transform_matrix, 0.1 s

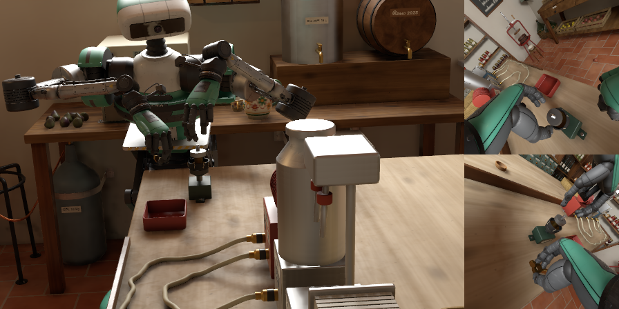R 442 49 73, -1 0 -100, 68 73 -1, 13, tips 16 30 124, 24 59 126, 6 56 125, -10 43 56, -22 42 51. L 543 168 171, 0 0 -100, -94 35 0, 49, tips 15 -15 125, 24 -79 125, 6 -78 125, -10 -40 66, -22 -39 60. Base. Camera 2283 372 640, -95 -6 -29, -6 100 -4
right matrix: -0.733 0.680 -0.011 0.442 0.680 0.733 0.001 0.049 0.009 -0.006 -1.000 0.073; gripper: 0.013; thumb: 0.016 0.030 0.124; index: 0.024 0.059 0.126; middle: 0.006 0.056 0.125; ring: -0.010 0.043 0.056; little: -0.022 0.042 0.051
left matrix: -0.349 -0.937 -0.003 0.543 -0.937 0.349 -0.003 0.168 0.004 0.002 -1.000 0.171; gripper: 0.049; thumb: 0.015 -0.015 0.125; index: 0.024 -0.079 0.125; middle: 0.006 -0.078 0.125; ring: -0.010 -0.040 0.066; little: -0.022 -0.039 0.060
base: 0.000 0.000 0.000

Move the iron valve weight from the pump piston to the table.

right gripper: 0.000; thumb: 0.017 0.037 0.123; index: 0.023 0.051 0.124; middle: 0.007 0.055 0.125; little: -0.021 0.041 0.052
left matrix: -0.350 -0.937 -0.003 0.543 -0.937 0.350 -0.003 0.168 0.004 0.002 -1.000 0.161; index: 0.023 -0.079 0.125; ring: -0.011 -0.040 0.066; little: -0.021 -0.039 0.060
